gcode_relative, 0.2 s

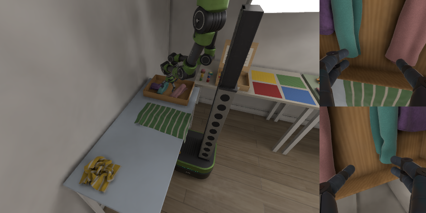R 393 -292 902, 26 -2 -97, 96 -8 26, 68, tips 0 -43 146, 12 41 147, -12 42 147. L 382 -105 896, 18 -1 -98, -98 8 -18, 90, tips 0 54 146, 12 -53 147, -12 -53 147. Base. Camera 5 1090 1760, 27 -70 -66, -93 -36 0

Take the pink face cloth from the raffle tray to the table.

T1 G91 G1 X-22.8 Y0.8 Z-0.5 A0.1 B1.0 C-1.3 S68.4
T2 G91 G1 X-12.0 Y0.2 Z0.3 A0.2 B0.7 C-1.4 S90.4
